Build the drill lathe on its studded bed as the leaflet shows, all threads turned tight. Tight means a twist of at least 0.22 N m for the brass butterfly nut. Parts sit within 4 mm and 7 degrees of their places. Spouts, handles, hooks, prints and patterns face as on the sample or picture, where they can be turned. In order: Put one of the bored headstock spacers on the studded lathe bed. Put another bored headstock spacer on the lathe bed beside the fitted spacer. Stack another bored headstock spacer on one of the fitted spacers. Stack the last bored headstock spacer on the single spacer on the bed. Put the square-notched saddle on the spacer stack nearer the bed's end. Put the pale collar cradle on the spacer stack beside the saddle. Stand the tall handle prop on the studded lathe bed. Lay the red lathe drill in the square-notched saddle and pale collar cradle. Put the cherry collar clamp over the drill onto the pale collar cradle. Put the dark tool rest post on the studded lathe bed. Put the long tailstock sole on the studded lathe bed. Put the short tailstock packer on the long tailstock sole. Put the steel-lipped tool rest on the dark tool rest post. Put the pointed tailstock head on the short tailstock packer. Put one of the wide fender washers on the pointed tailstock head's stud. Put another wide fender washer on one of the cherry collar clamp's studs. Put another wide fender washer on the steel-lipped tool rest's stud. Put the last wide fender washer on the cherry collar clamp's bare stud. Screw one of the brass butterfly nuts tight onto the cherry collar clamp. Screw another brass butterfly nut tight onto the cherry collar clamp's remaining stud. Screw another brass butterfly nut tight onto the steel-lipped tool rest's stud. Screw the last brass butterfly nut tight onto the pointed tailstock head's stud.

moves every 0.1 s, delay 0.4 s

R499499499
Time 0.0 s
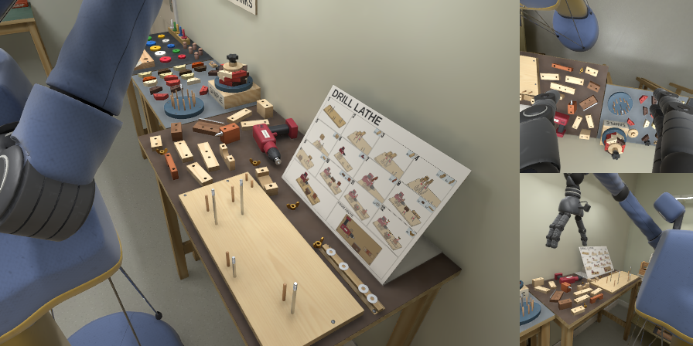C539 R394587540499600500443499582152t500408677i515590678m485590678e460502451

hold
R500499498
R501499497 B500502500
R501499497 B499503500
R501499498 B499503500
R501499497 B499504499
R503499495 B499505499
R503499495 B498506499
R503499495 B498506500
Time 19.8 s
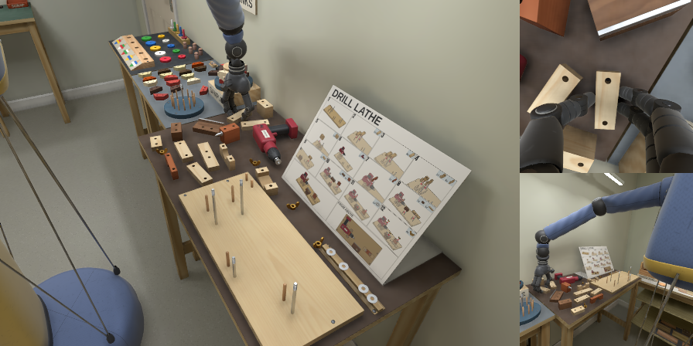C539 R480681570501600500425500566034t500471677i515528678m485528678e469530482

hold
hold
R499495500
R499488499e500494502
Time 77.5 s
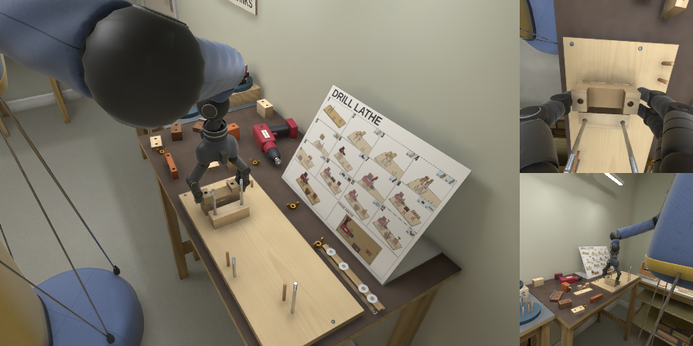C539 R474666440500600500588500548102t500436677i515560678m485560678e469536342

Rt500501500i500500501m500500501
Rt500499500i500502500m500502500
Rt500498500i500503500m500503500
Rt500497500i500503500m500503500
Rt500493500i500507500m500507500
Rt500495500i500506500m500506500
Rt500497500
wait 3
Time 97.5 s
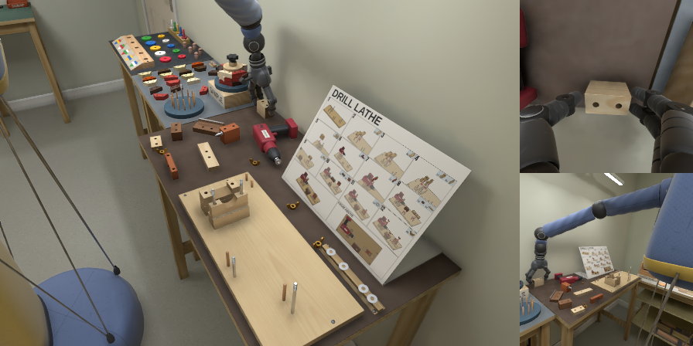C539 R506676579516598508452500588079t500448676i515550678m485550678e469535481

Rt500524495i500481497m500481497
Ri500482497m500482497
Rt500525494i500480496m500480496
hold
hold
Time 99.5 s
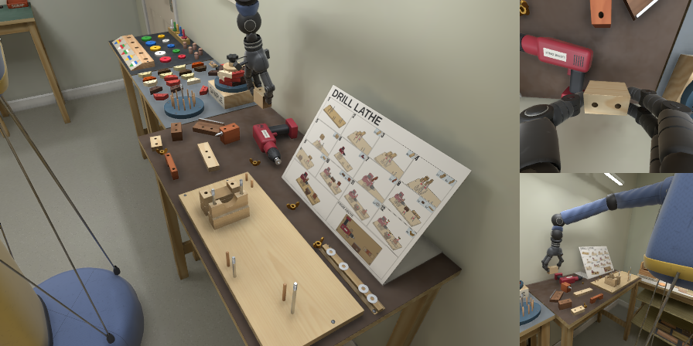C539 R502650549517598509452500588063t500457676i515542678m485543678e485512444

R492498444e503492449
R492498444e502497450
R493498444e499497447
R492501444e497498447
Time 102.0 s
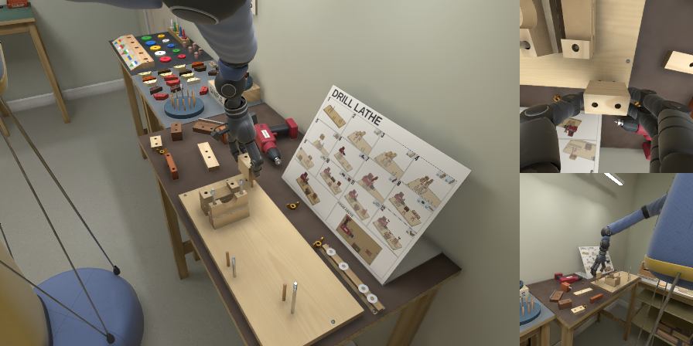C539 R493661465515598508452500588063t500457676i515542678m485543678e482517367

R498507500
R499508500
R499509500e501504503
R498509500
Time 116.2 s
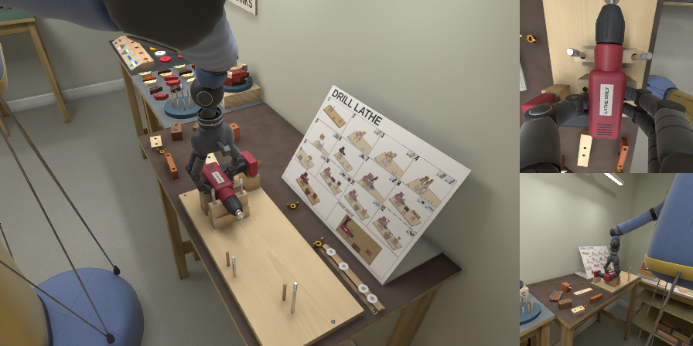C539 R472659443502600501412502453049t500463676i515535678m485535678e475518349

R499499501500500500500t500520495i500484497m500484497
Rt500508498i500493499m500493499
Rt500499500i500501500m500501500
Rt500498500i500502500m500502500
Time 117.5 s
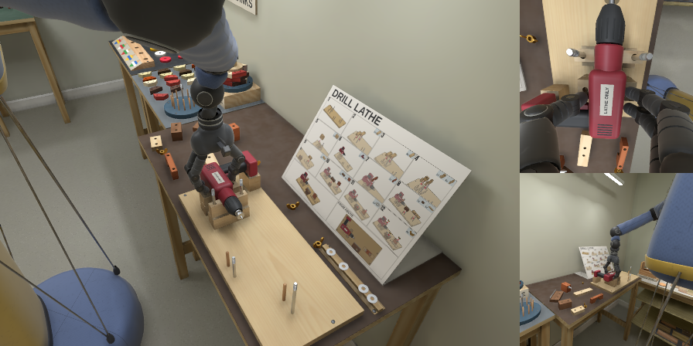C539 R472660443502600501412502453064t500455676i515542678m485542678e475518349

hold
R498494501t500501500i500501501
R498487501t500499500i500503500m500502500
R498475501i500501500
R497466502500498500500t500497500i500502500m500505500
R494466506499494500500t500498500i500501500
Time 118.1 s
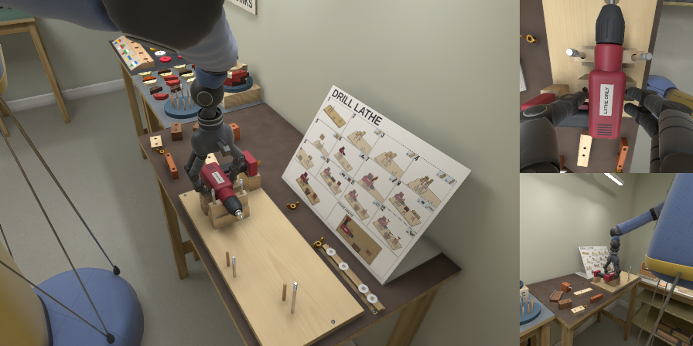C539 R472658443502600501412502453069t500453677i515546679m485543678e475518349

R488473510499490500500t500497500i500503500m500505500e504485508
R484483517499485500500t500497500m500504500
R481492520499482500500t500496500i500504500m500504500
R479497521499481500500t500496500i500504500m500504500
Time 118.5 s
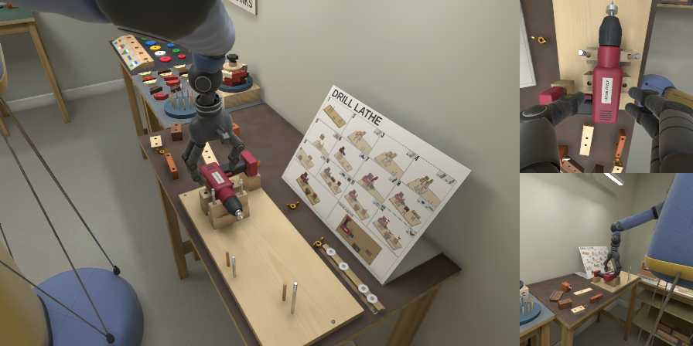C539 R471647444502600501413502450073t500451677i515547678m485546678e474514347

R478498521500480500500t500496500i500504500m500504500
R478499521500480500500t500496500i500505500m500505500
R478499521500480500500t500496500e509498524
R478498521500480501500t500495500i500505500m500505500
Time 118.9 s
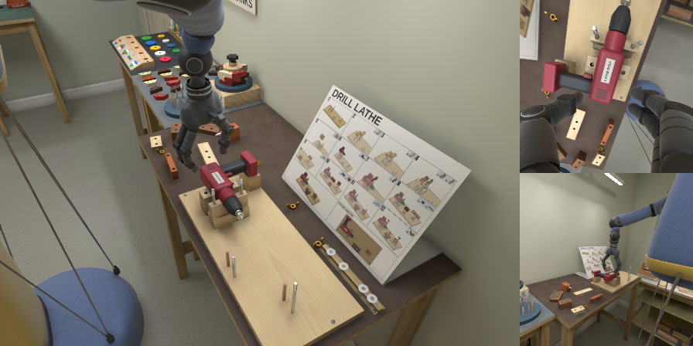C539 R464643451502600500428502431081t500447677i515551678m485550678e478511356

R478498521500480501500m500504500
R478499522500480500500t500495500i500506500m500506500
R479499521500480500500
R479499521500480500500t500495500i500506500m500506500
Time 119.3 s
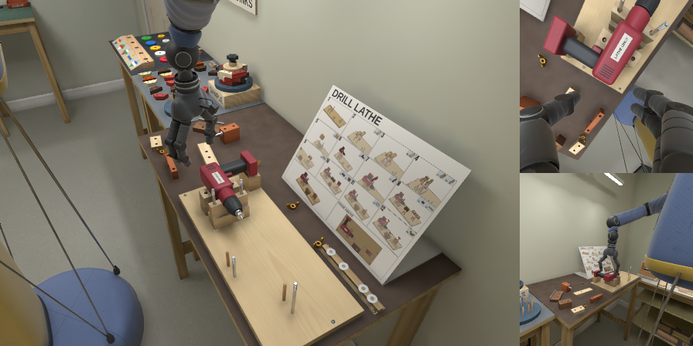C539 R454643461501600501454501411092t500442677i515556678m485556678e482510367

R478498521500480500500i500503500m500503500e507499530
R478498521500480500500t500494500i500505500m500505500e506499531
R478499522500480500500t500497500i500503500m500503500e505501530
R478500521500480501500t500494500i500506500m500506500e504504529
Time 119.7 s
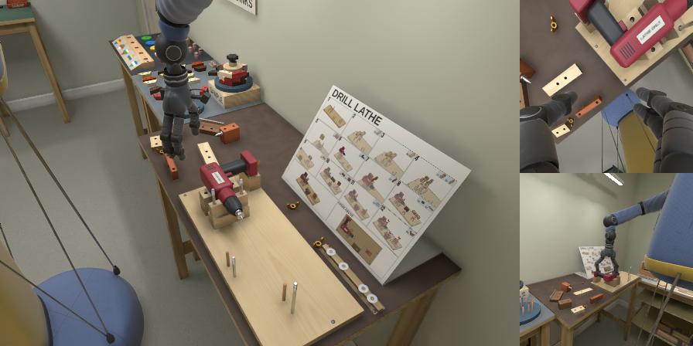C539 R446643470501600501482501402102t500437677i515562679m485562678e486511380

R479499521500480501500t500498500i500503500m500503500
R479507520500481500500t500495500i500505500m500505500
R480512520500482500500
R483527517500485500500e502521526
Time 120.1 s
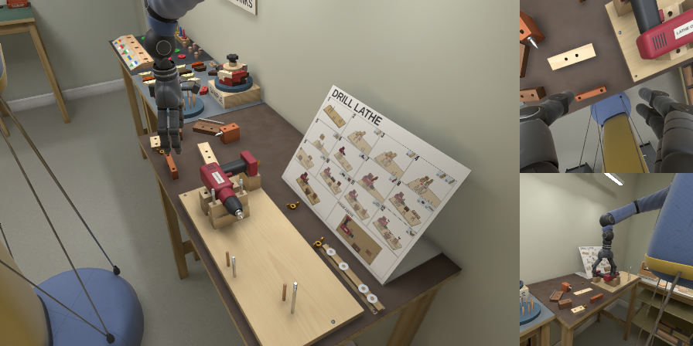C539 R438643478501600501508501400110t500433677i515565679m485565678e488510396

R487538513501488500500e500527519
R491541507501493500500
R495537503501497500500
R497529501
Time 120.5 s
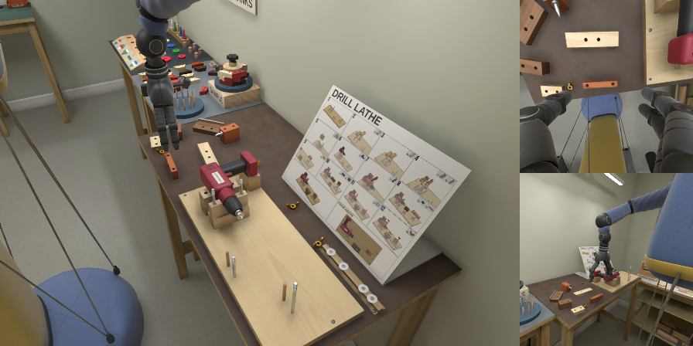C539 R431649486500600500533500406119t500428677i515570679m485570678e489516410

R498521500
R499512500500500500500
R498505500
R498501501
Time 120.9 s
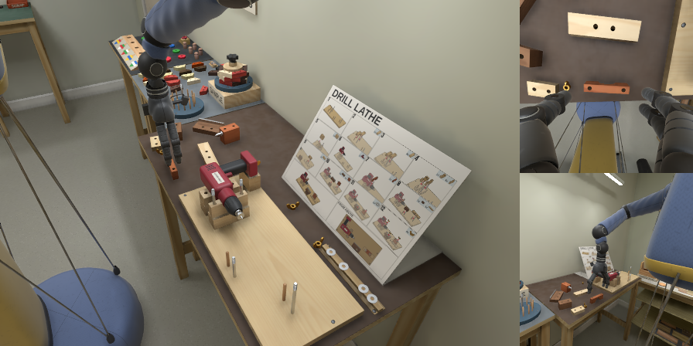C539 R429665488500600501540501408119t500428677i515570679m485570678e488527415

hold
hold
hold
R499503500
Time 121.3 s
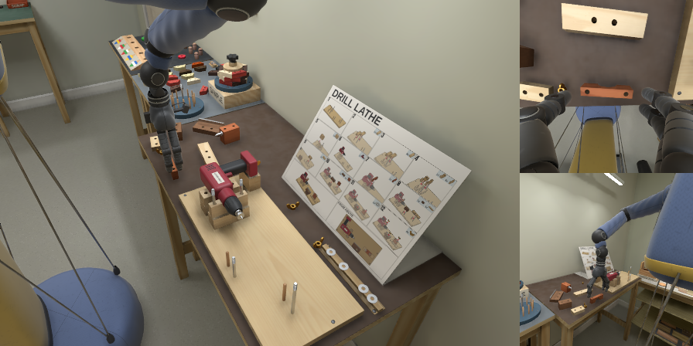C539 R428669488500600501540501408119t500428677i515570679m485570678e488530415

R499507500
R498514500
R499518500
R498520500
R499516500e498510500
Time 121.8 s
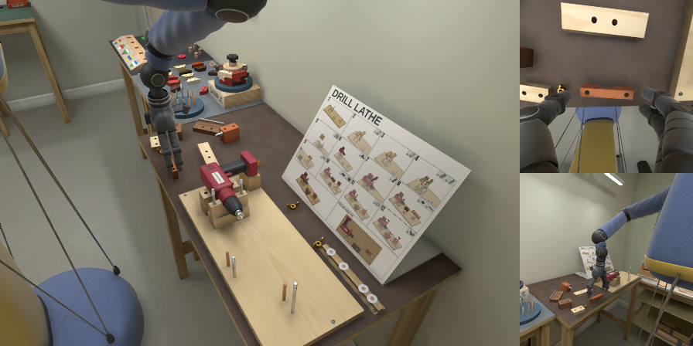C539 R429672488500600501540501408119t500428677i515570679m485570678e488531415

R499510500
R498504500
R498501500
hold
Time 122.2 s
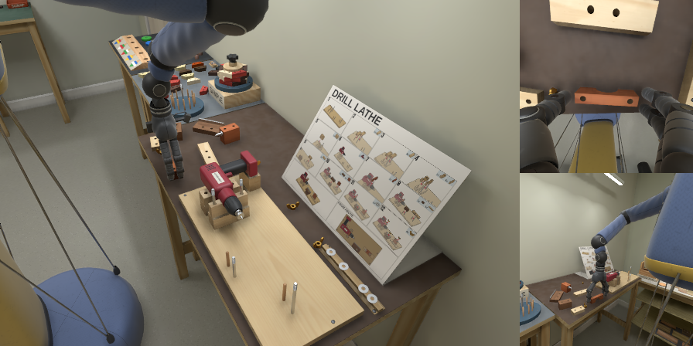C539 R429679488500600500540501408119t500428677i515570679m485570678e487537416

Rt500506500i500498500m500496500
Rt500514500i500490500m500488500
hold
Rt500508499i500490499m500490500
Rt500493500i500501500m500501500
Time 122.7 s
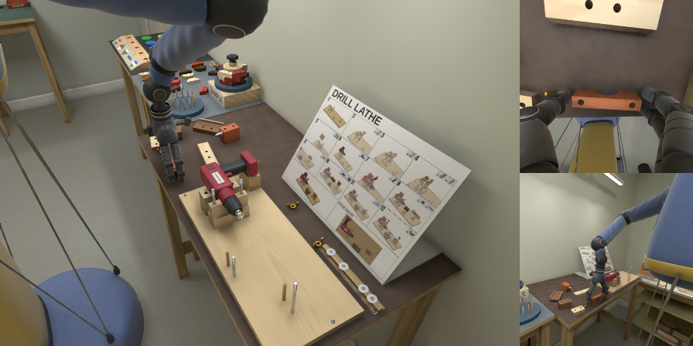C539 R429680488500600501540501408118t500429677i515570679m485570678e487538416

Rt500496500i500499500m500498500
Rt500502501i500498501m500497501
Rt500510500i500491500m500491500
Rt500510500i500491500m500491500
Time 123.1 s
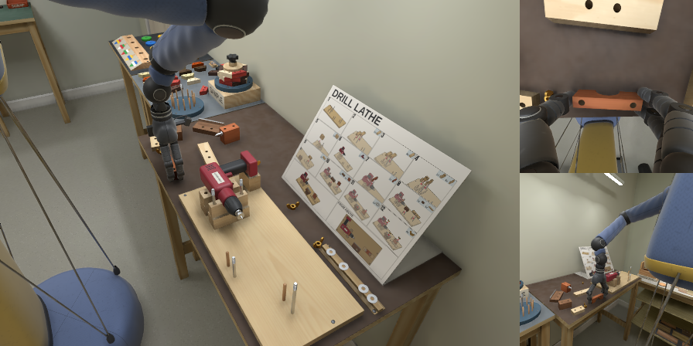C539 R429680488500600501540501408102t500437677i515562678m485560678e487538416

Ri500491500m500492500
Rt500509500i500490500m500494500
Ri500489500
Rt500510500
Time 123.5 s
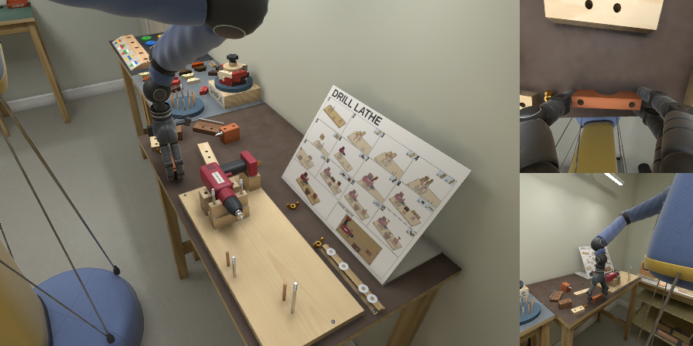C539 R429680488500600501540501408099t500437677i515561678m485556678e487538416

Ri500488500
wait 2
R499495500
R499488500
R499477500
R500467498500501499500
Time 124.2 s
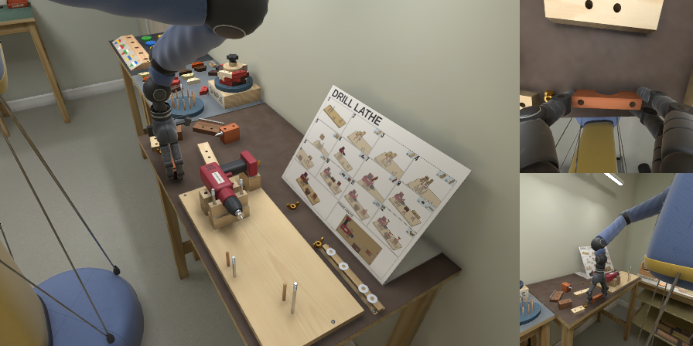C539 R428680488500600501540501408096t500438677i515561678m485553678e487538416

R506461493500505499500
R511460486500510500500e502471472
R517460479500515501500e502469461
R521460475499518500500
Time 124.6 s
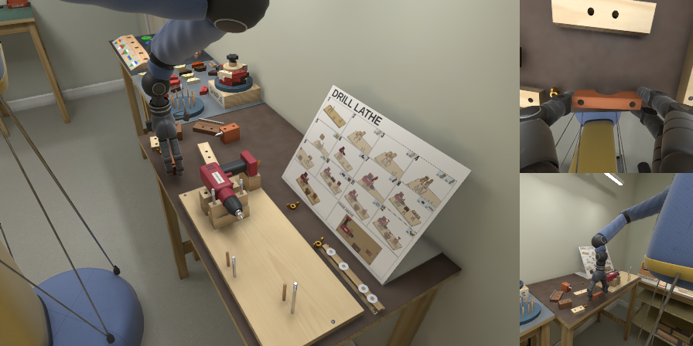C539 R429670487500600501539501408096t500438677i515561678m485553678e488532414

R522460472499520500500
R523459473499520500500
R523461472499520500500e491473447
R523462473499520500500e489474447
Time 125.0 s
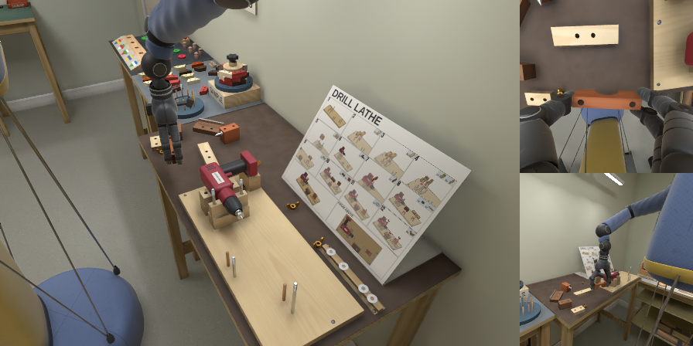C539 R437654478500600501517501402096t500438677i515561678m485553678e489520399

R523465473499520500500e487479449
R522472472499520500500e485486451
R524478472499520500500e484489453
R523487472500520500500e483495457
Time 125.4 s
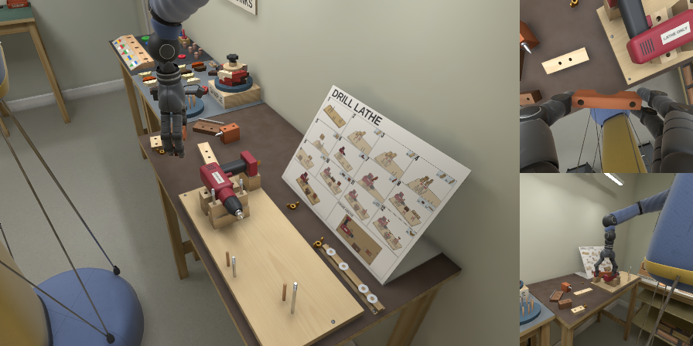C539 R446639468501600501492501400096t500438677i515561678m485553678e485508378

R523494473499520500500
R523497473499520499500
R523498473500520499500
R523498472500520499500
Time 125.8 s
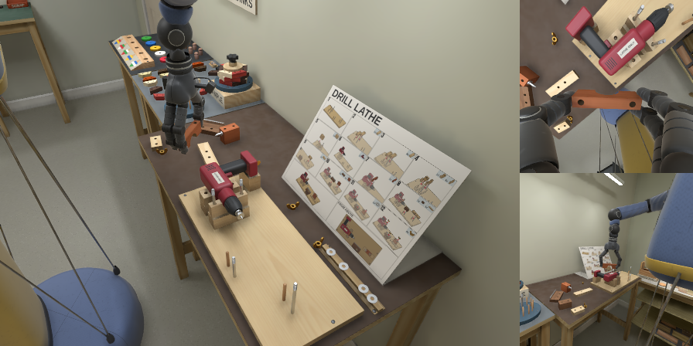C539 R458630454500600501460501408096t500438677i515561678m485553678e479503359

R522498472500520500500
R522499473499520500500e483502469
R522501474499519500500e484503473
R521504476499518499500e486505478
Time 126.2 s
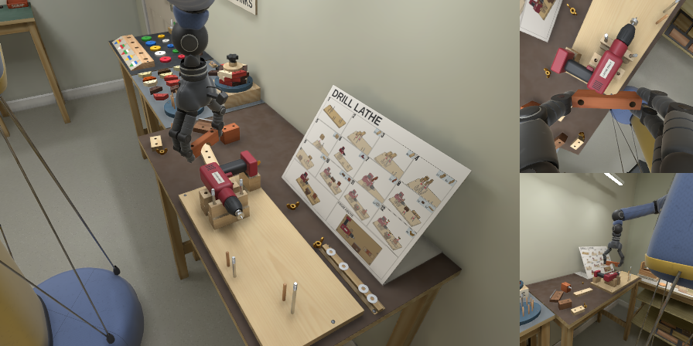C539 R467630444501600501438501422096t500438677i515561678m485553678e472505343

R517509479500515499500e487507480
R512513485500511499500
R506515491500507500500
R502514497
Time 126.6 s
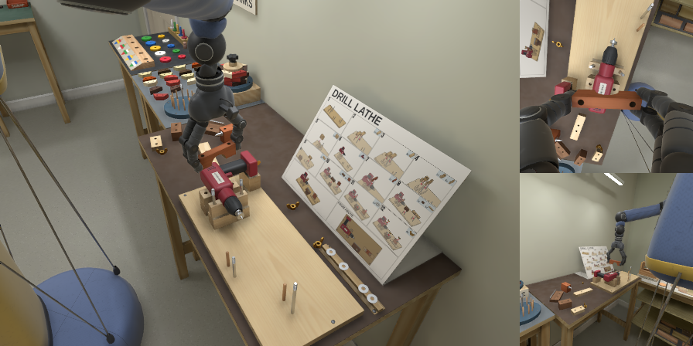C539 R478632431500600501417501444096t500438677i515561678m485553678e465506333

R500511499
R499508500499500499500
R498504501
R498502501
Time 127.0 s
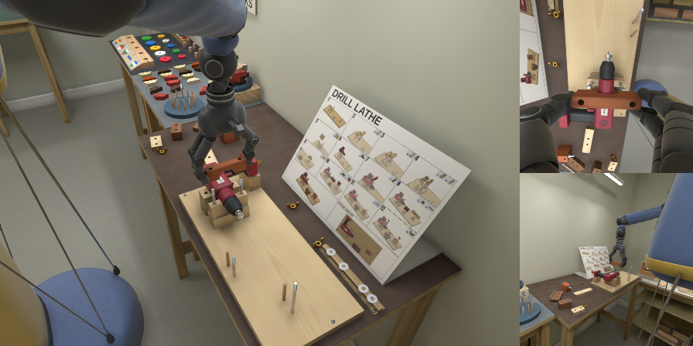C539 R481638427500600501412500452096t500438677i515561678m485553678e464509330

hold
hold
hold
R498500501501501500500
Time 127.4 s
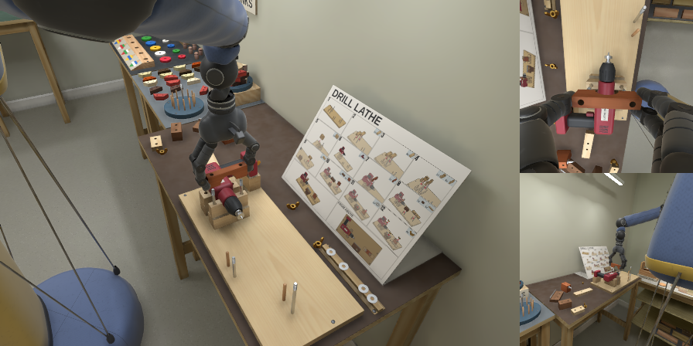C539 R481641427501600500412500452096t500438677i515561678m485553678e465510331

R498501501
R498503500501502500500
R498504500
R498506500
R499506501
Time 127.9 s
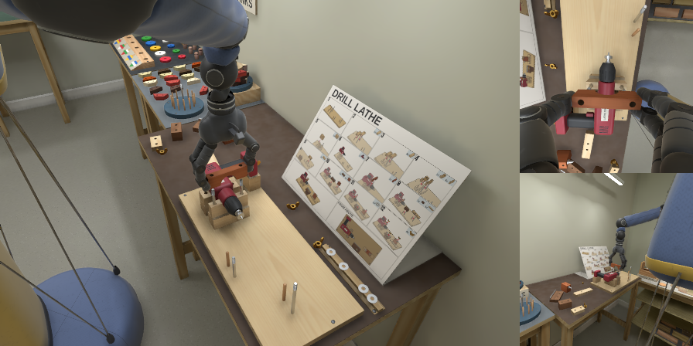C539 R481641427500600501412501453096t500438677i515561678m485553678e464510331

R499509501
R498511501
R497515500e503504504
R498518500
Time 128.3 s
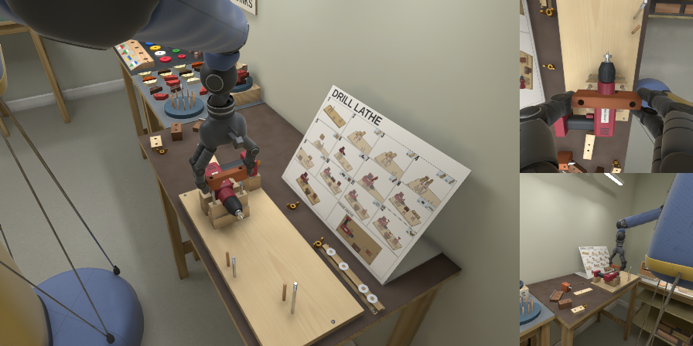C539 R481644427500600501411501454096t500438677i515561678m485553678e464511331

R499518500
R499516500
R498510501
R498505501
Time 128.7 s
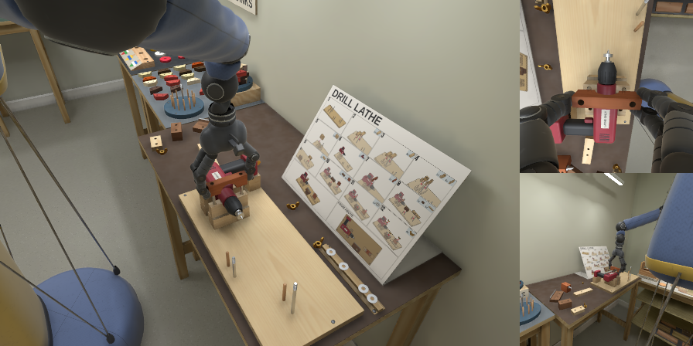C539 R480650428500600501411501454096t500438677i515561678m485553678e466513333

hold
hold
R498499500
hold
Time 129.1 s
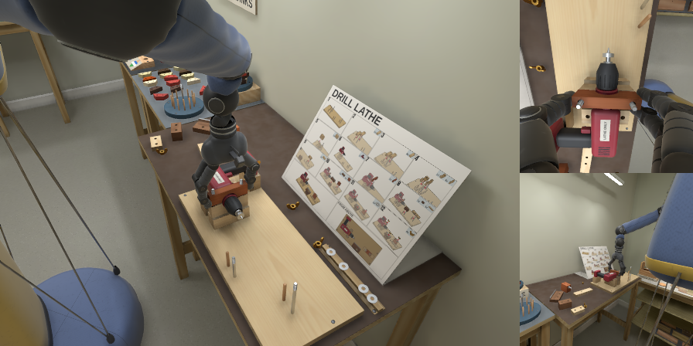C539 R481656428500600501411501454096t500438677i515561678m485553678e467515335

hold
Rt500505500i500494500m500499500
Rt500501500i500500501m500500501
Rt500499500i500502500m500502500
Rt500497500i500503500m500503500
Rt500496500i500503500m500505500
Rt500492500i500508500m500513500
Rt500494500i500506500m500514500
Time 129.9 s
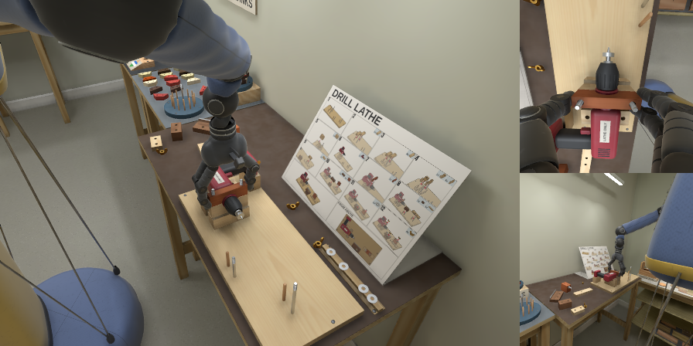C539 R480656428500600501411501454099t500436677i515563679m485553679e467515335

Rt500497500i500503500
Ri500500499m500505499
hold
hold
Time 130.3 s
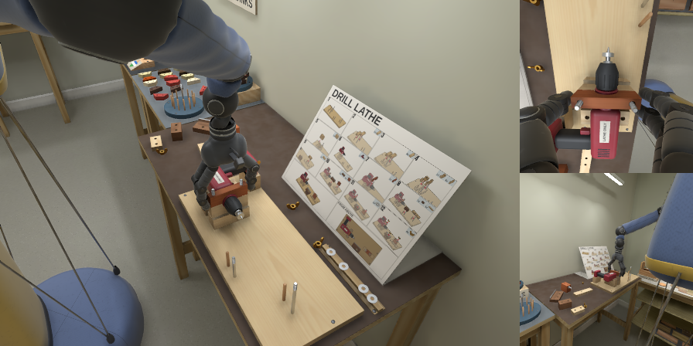C539 R480657427500600501411501454114t500430677i515569679m485564679e467515334

hold
R499495500
R499490501t500502500i500499500m500499500
R498480502t500505500i500496500m500497500
R496473505500501500500t500504500
R491473514t500502500i500498500m500498500e503490505
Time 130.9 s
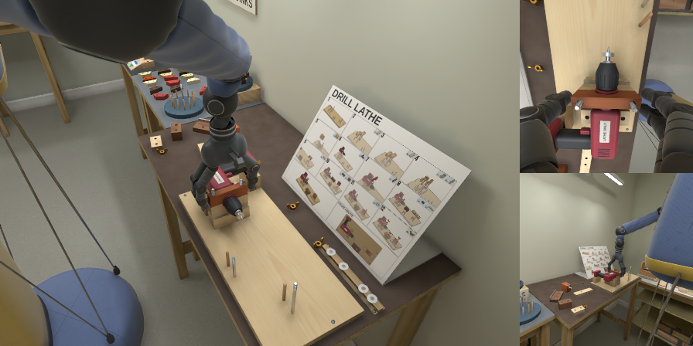C539 R480656427501600501411501454116t500430677i515569678m485568678e467515334

R486479525499502500500t500504501i500496501m500496501
R480487538499503500500t500502500i500496500m500495500
R476494547499504500500t500502500i500494500m500495500
R473497551500504500500t500502499m500496500e525499549
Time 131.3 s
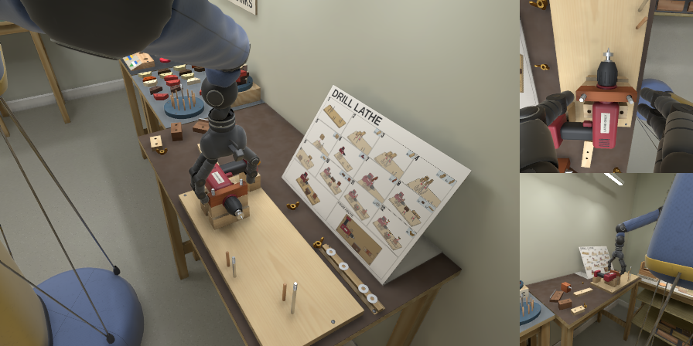C539 R480648429501600502411501455110t500434677i515566678m485566678e466512334

R473498551500503500500i500495500m500495500e524500553
R472498550500503500500t500502500i500495500m500495500e522501554
R472499550500504500500t500506500i500495500m500495500
R472498551501504500500t500504500i500495500m500495500
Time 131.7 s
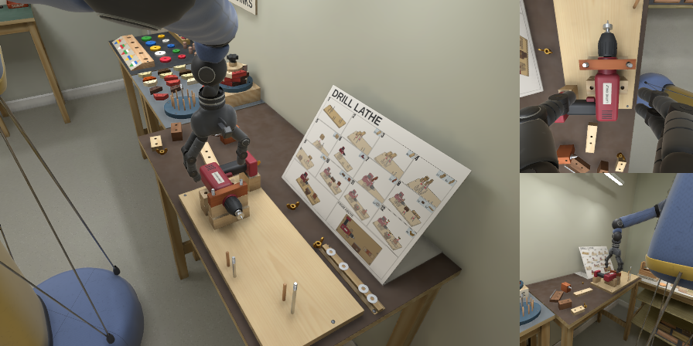C539 R472644445501600501409501459103t500436677i515561678m485562678e476511351

R472500551500504500500t500507500i500495500m500495500
R473498551500504500500t500502500i500495500m500495500
R474498552500503500500t500506500i500495500m500495500
R473499551501503501500t500502500i500495500m500495500e506499558
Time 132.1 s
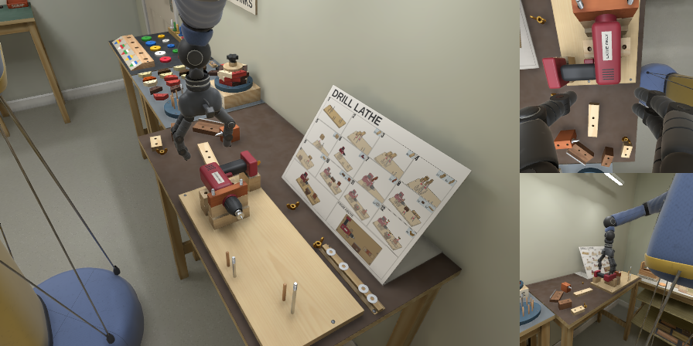C539 R461644467501600500407501464093t500440677i515556678m485556678e485512376

R473499551501504500500t500504500i500495500m500495500
R473498551500504500500t500505500i500496500m500495500
R473497551500504500500t500509500i500495500m500495500
R473499551500504500500t500505500i500495500m500495500e496506555
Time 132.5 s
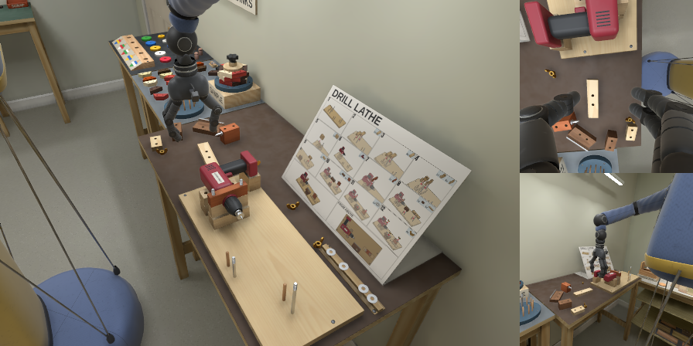C539 R448644491501600500405501469081t500446677i515550678m485550678e489513403

R473500550500504500500t500505500i500495500m500495500e493505555
R473501550500503500500t500505500i500495500m500495500e490507555
R474505549501503500500i500495500m500495500e488510551
R477517543501503500500t500505500i500495500m500495500
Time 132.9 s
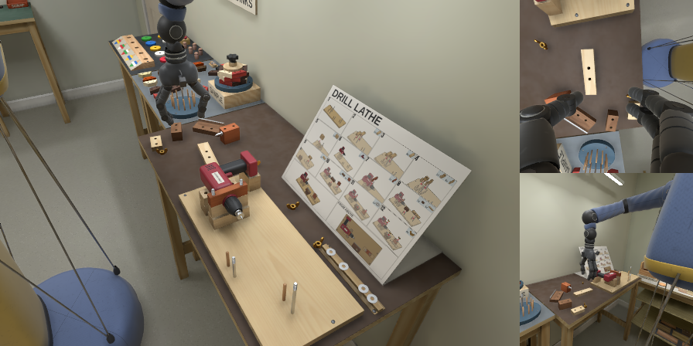C539 R437644512500600500403501475069t500453677i515544678m485545678e488515429

R480530536501503500500t500505500i500496500m500495500
R486539523t500505500i500497500
R492539513i500498500
R496534505
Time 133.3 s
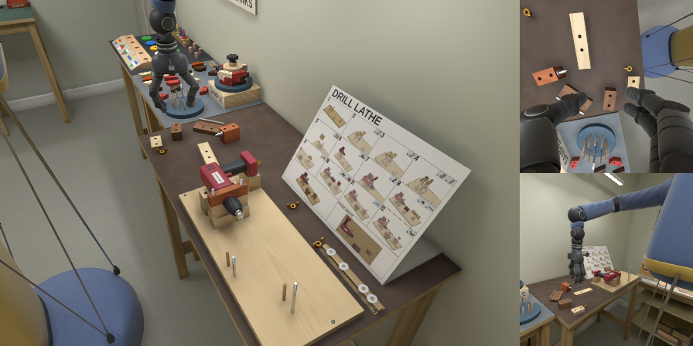C539 R428646530500600500402500479060t500457677i515540678m485540678e483519451

R498526501e497518502
R499516499
R499508500
R499503500
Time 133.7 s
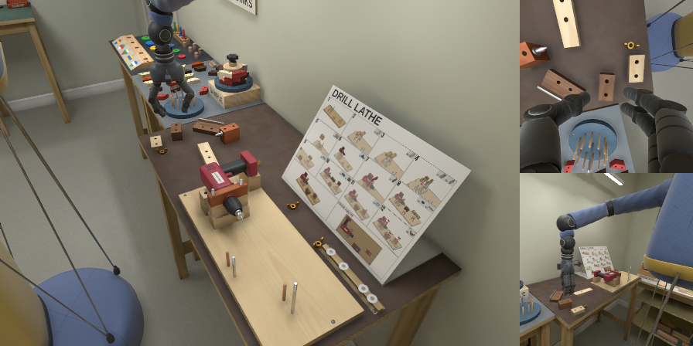C539 R423663540500600500402500481052t500462677i515536678m485536678e479531460

hold
hold
hold
hold
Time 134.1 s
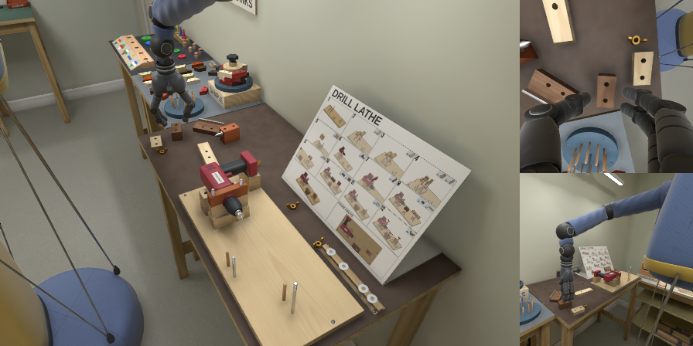C539 R424668539500600500402500481051t500462677i515536678m485536678e479534460

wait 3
R499503500
R499508500
R498515500
R499518500500501499500
R499519500
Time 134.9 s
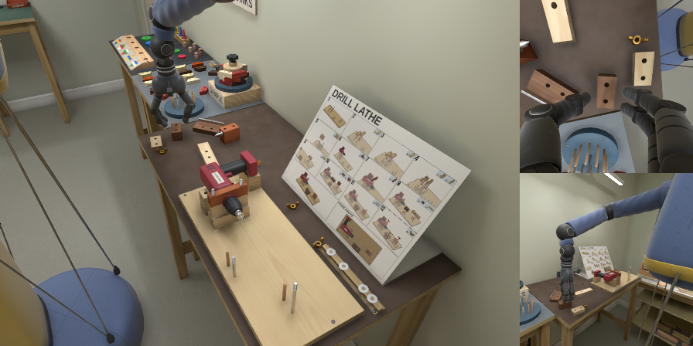C539 R424668539500600501402500481051t500462677i515536678m485536678e479535460

R498516500
R498510500
R499503501500500500500
hold
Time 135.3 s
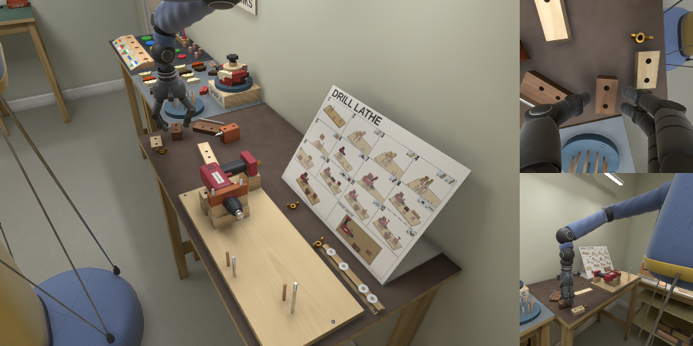C539 R424676539501600500402501482051t500462677i515536678m485536678e477540461

hold
Rt500504500i500496500m500495500
Rt500512500i500488500m500488500
Rt500512500i500488500m500488500
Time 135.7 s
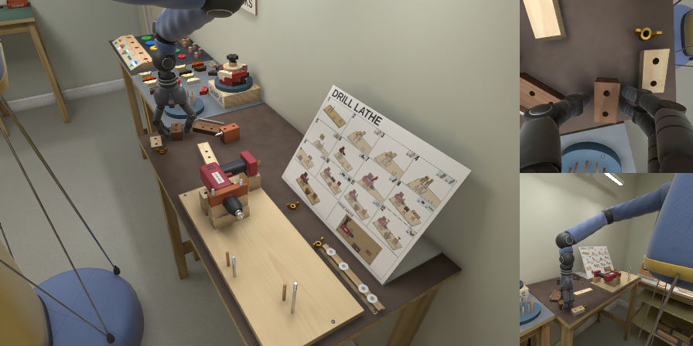C539 R424679539501600500402501482051t500462677i515536678m485536678e477542461

Rt500504500i500497500m500498500
Rt500506498i500496499m500495498
Rt500515494i500490496m500489496
Rt500523491i500483494m500481494
